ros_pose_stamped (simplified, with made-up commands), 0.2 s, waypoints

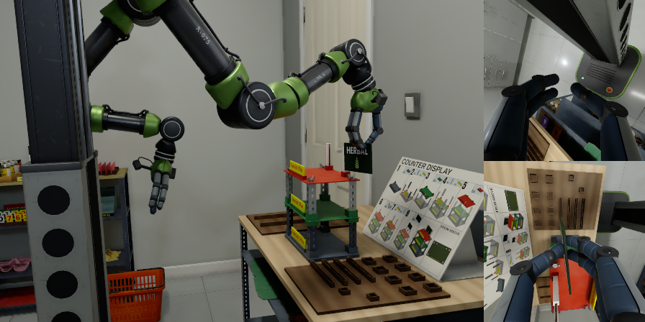R 636 -8 351, -11 -7 -99, -99 -10 12, 0, tips 0 -7 144, 12 8 146, -12 8 146. L 79 131 195, -20 -64 -74, -24 77 -59, 17, tips 0 18 145, 12 -16 146, -12 -16 146. Base. Camera 106 -1029 474, 19 97 -14, 98 -19 -3
right_pose: {position: {x: 0.6362, y: -0.0084, z: 0.3514}, orientation: {x: 0.741, y: -0.668, z: -0.018, w: 0.065}}
right_gripper: {position: 0.0000}
right_thumb: {thumb_x: 0.0000, thumb_y: -0.0065, thumb_z: 0.1443}
right_index: {index_x: 0.0115, index_y: 0.0082, index_z: 0.1463}
right_middle: {middle_x: -0.0115, middle_y: 0.0084, middle_z: 0.1459}
left_pose: {position: {x: 0.0790, y: 0.1313, z: 0.1955}, orientation: {x: 0.082, y: -0.930, z: 0.331, w: 0.137}}
left_gripper: {position: 0.0168}
left_thumb: {thumb_x: 0.0000, thumb_y: 0.0178, thumb_z: 0.1452}
left_index: {index_x: 0.0115, index_y: -0.0160, index_z: 0.1461}
left_middle: {middle_x: -0.0115, middle_y: -0.0163, middle_z: 0.1464}
base: {forward: 0.0000, left: 0.0000, turn_left: 0.000}

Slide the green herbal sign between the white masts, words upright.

right_pose: {position: {x: 0.6352, y: 0.0540, z: 0.4044}, orientation: {x: 0.736, y: -0.674, z: -0.015, w: 0.067}}
right_thumb: {thumb_x: 0.0000, thumb_y: 0.0158, thumb_z: 0.1310}
right_index: {index_x: 0.0115, index_y: -0.0115, index_z: 0.1365}
right_middle: {middle_x: -0.0115, middle_y: -0.0094, middle_z: 0.1372}
left_pose: {position: {x: 0.0779, y: 0.1309, z: 0.1961}, orientation: {x: 0.082, y: -0.930, z: 0.331, w: 0.137}}
left_gripper: {position: 0.0170}
left_thumb: {thumb_x: 0.0000, thumb_y: 0.0184, thumb_z: 0.1453}
left_index: {index_x: 0.0115, index_y: -0.0167, index_z: 0.1465}
left_middle: {middle_x: -0.0115, middle_y: -0.0162, middle_z: 0.1463}
base: {forward: 0.0000, left: -0.0005, turn_left: 0.000}
